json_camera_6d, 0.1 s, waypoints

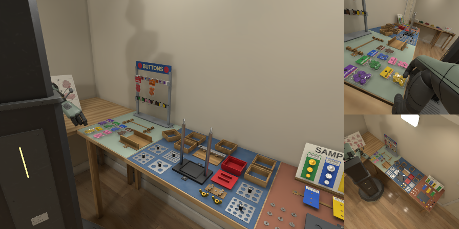R -555 59 1178, 17 78 60, 79 26 -56, 33, tips 20 20 133, 21 93 134, 8 53 89, -14 48 80. Base. Camera 552, 4 -93 -36
{"arm": {"position": [-0.555, 0.059, 1.178], "rotation": [0.595, -0.564, 0.573, 0.786, 0.259, -0.561], "gripper": 0.033, "thumb": [0.020, 0.020, 0.133], "index": [0.021, 0.093, 0.134], "middle": [0.008, 0.053, 0.089], "ring": [-0.014, 0.048, 0.080]}, "base": [0.000, 0.000, 0.000]}

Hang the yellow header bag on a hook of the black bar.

{"arm": {"position": [-0.533, 0.070, 1.170], "rotation": [0.647, -0.494, 0.581, 0.750, 0.274, -0.602], "gripper": 0.032, "thumb": [0.020, 0.020, 0.133], "index": [0.021, 0.092, 0.135], "middle": [0.008, 0.053, 0.089], "ring": [-0.014, 0.048, 0.080]}, "base": [0.000, 0.000, 0.000]}
